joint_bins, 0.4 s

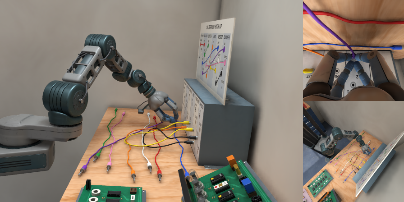R joints 27 -71 43 88 46 19 -6, 732 106 57, 68 -29 -67, 71 47 52, 12, tips 0 -19 157, 19 0 157, 0 12 154, -9 0 153. Torso joints 551. Base. Camera 87 -1054 447, 40 89 -23, 92 -39 6

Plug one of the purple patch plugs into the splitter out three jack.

127 134 131 123 126 127 124 0 128 128 128 128 128 128 128 128 128 128 128 128 128 128 128 128
